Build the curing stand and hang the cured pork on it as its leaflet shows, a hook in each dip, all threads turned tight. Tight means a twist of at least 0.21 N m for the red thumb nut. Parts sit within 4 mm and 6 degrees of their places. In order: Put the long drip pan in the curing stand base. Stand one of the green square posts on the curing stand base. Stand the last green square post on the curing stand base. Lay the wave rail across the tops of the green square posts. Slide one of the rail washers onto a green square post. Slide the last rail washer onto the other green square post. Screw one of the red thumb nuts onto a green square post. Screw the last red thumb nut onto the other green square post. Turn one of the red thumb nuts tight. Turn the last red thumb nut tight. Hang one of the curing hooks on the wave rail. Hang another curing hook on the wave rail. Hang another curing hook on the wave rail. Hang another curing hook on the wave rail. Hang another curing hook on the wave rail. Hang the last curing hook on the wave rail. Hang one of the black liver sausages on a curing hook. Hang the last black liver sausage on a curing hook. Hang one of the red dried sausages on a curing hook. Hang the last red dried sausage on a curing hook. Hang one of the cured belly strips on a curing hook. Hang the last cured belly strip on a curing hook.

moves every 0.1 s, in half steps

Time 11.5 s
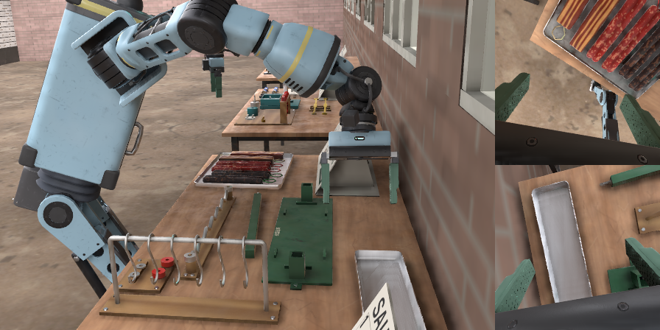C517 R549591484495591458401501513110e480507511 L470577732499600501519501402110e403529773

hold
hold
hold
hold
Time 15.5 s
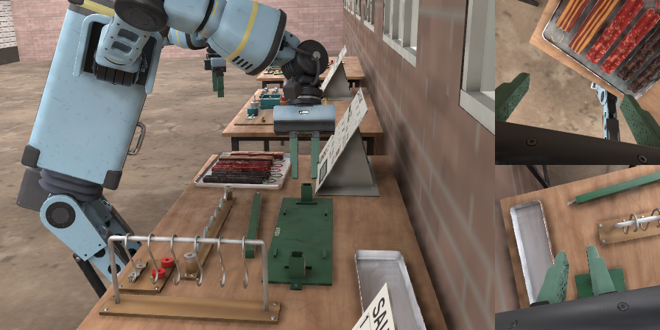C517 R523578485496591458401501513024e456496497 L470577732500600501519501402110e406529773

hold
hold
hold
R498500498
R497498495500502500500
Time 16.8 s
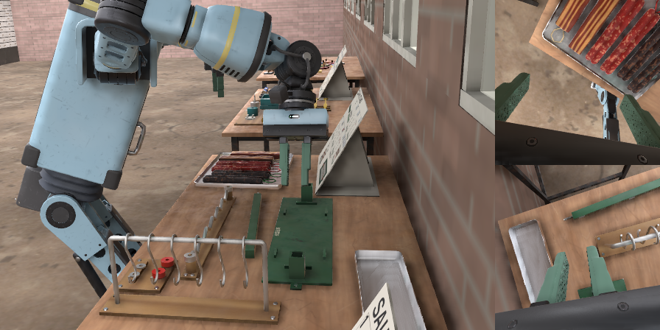C517 R517577473494591459403503522024e448501491 L470577732500600501519501402110e406529773

R481510467502508500500e475536479
R482516471502508500500e477542480
R485520477502508500500e480546482
R488524484504506501500e486550484
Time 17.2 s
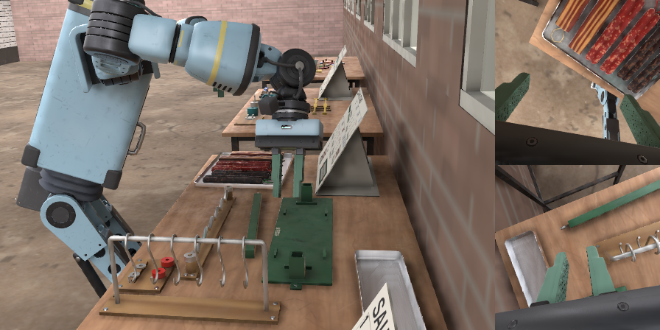C517 R513581467492592461404503528024e443510487 L470577732500600501519501402110e406529773

R494526489504504501500e493552487
R499530496504502501500e498552490
R505528503504502501500e503552493
R510528510505500503500e512550498
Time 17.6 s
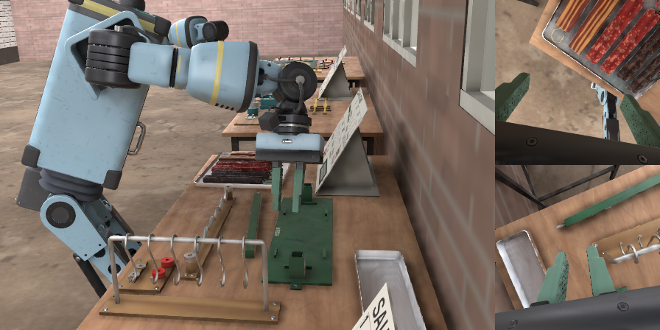C517 R513587467490593465405501530024e442521485 L470577732500600501519501402110e406529773

R520526516503498503500e518550500
R525522521500496502500e524546505
R531516528500494502500e528546506
R535510529500494502500e533538509
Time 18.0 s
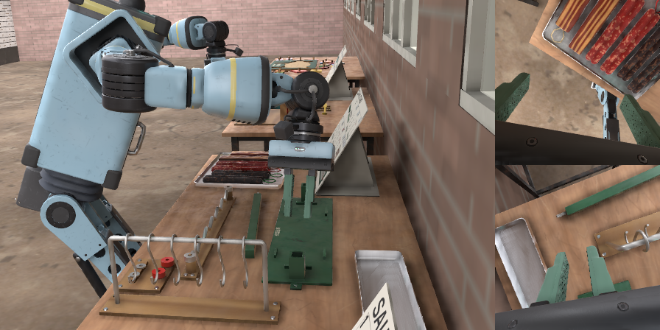C517 R518591471489593466404499527024e447531486 L470577732500600501519501402110e406529773

R537504531500494502500
R542498534498492500500
R542494534496490501500e536522517
R542488532496490499500e536510517
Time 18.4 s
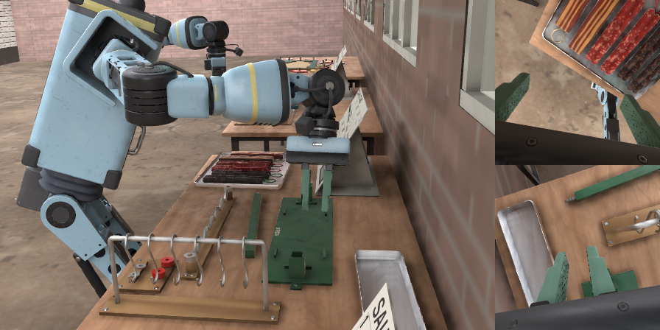C517 R526591478490593465402498522024e455538489 L470577732500600501519501402110e406529773

R540482533496492499500e534508517
R537482529496494499500e534506517
R534480526496494499500e530504516
R531478522496494499500e526500515
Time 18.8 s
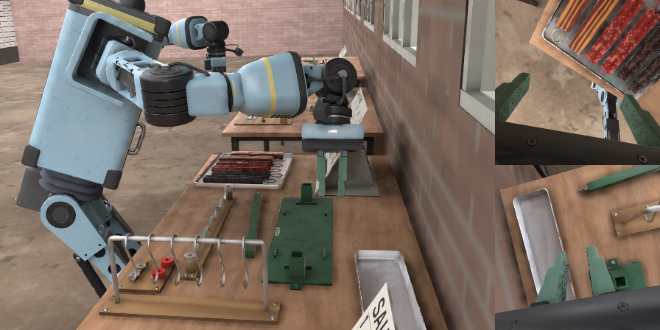C517 R534587484493592461401499517024e462539492 L470577732500600501519501402110e406529773

R525482521496494499500e525494513
R520484516496496499500
R515486511496496499500
R510490508
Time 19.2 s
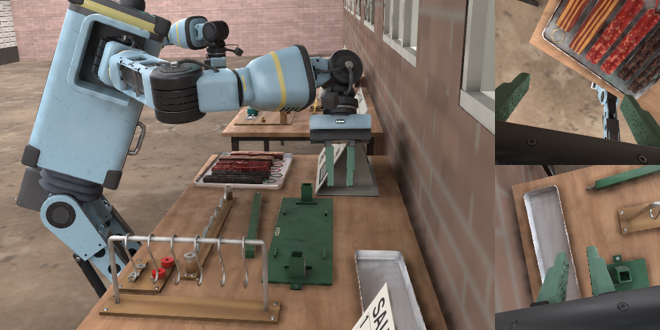C517 R539583488495591458401500513024e466538495 L470577732500600501519501402110e406529773

hold
R502498502
hold
hold
R507524503
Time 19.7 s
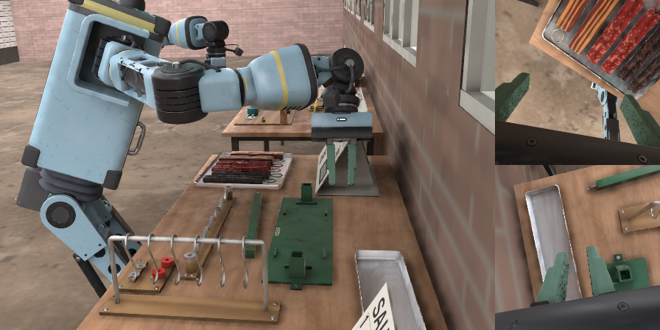C517 R540583488495591458401500513024e467538495 L470577732500600501519501402110e406529773

R513548505
R518570508
R523582512
R523588512
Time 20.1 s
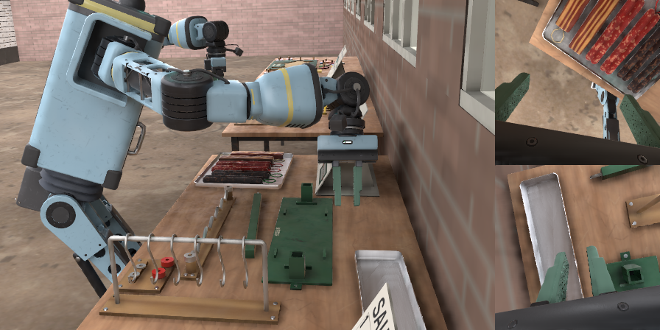C517 R544597490495591458401500513024e471543498 L470577732500600501519501402110e406529773

R525590511
R522588510e527530529
R522586506
R516582497
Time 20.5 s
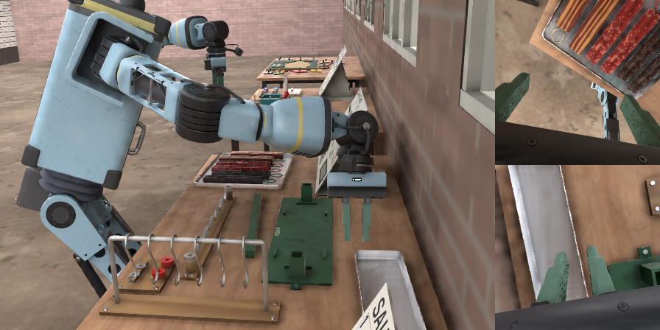C517 R548614491495590458401500513024e476550505 L470577732500600501519501402110e406528773

R510580488
R505564483
R501546485
R500524490
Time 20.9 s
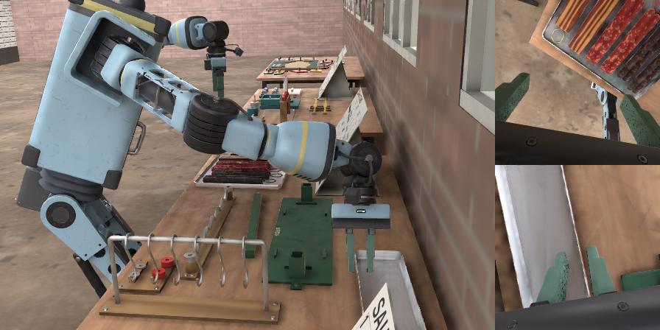C517 R549630488495591458401500513024e479557510 L470577732500600501519501402110e406529773

hold
R500498500498500500500
hold
hold
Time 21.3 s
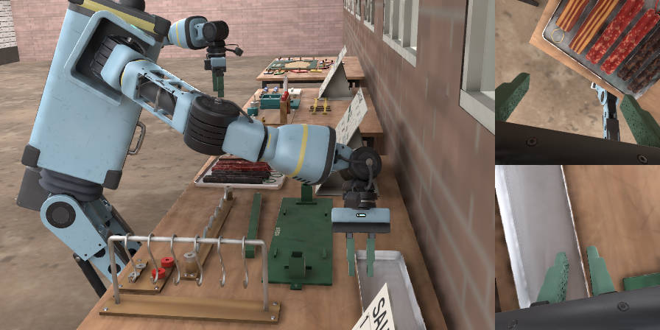C517 R549631488495590457401500512024e479557510 L470577732500600501519501402110e406529773

R499516494
R497532486
R497538484
R499534486
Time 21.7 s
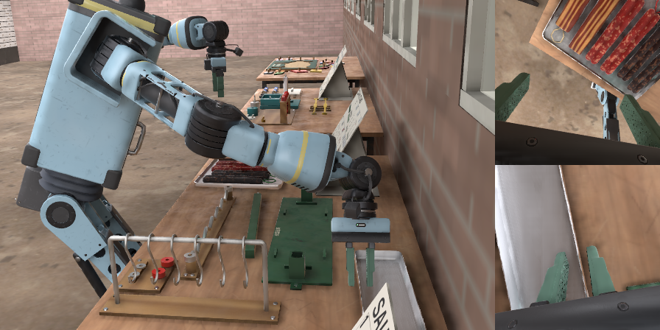C517 R549636486494590457401500513024e480560512 L470577732500600501519501402110e406529773

R499530486
R500524490
R498514492
hold
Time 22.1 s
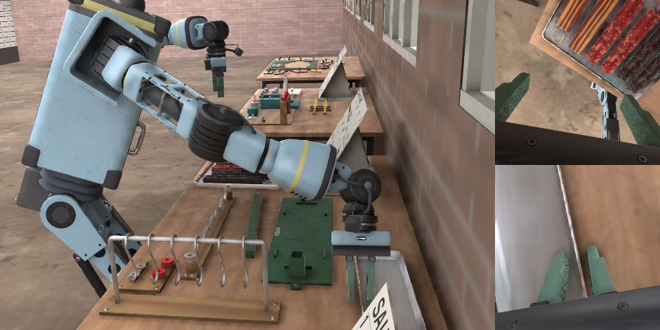C517 R549641483494590457401500512024e481562515 L470577732500600501519501402110e406529773

R500500500
R500500500500500500476
hold
hold
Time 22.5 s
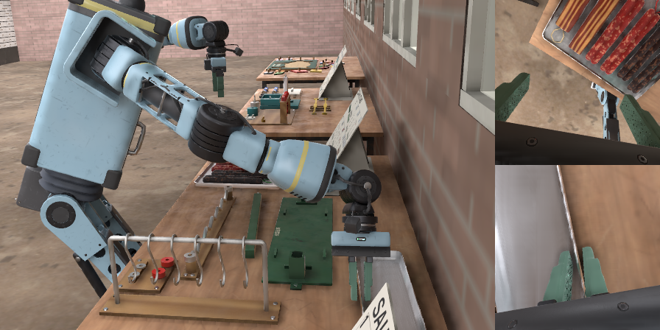C517 R548641483494590457401500512007e481562515 L470577732500600501519501402110e406529773

hold
R500496502
R500478502
R499458506
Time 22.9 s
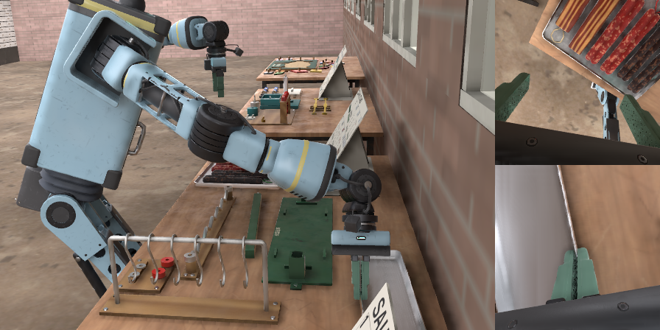C517 R549640484494590457401499512003e480561514 L470577732500600501519501402110e406529773

R492450522e482470465
R486454540e480472465
R483468546e484482475
R485486544502502500500
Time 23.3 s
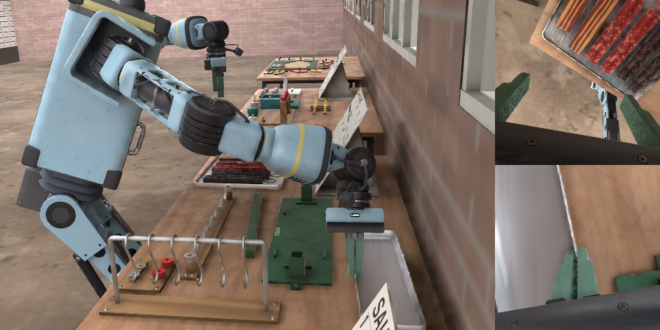C517 R546631491494590457401500512003e477556507 L470577732500600501519501402110e406529773

R491496526
R498498509
hold
R500498502500500498500
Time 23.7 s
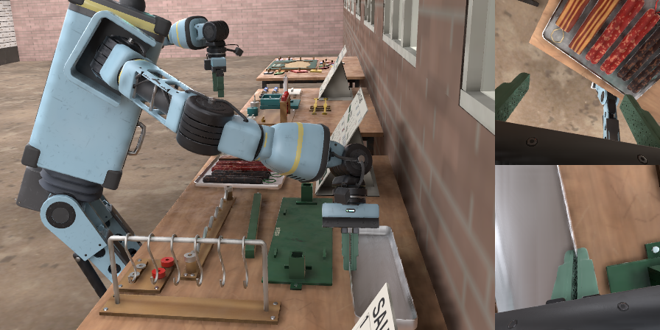C517 R545631494494590458401499513003e476556507 L470577732500600501519501402110e406529773

R500498502
hold
R499498504
R491496526
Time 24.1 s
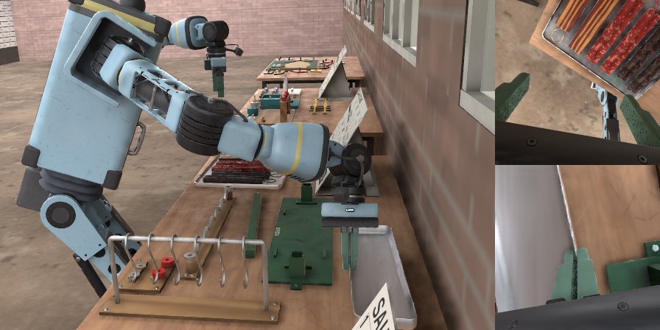C517 R545631495494590458401500513003e476556507 L470577732500600501519501402110e406529773

R482494551
R473490575
R466488591
R464486600500502500500
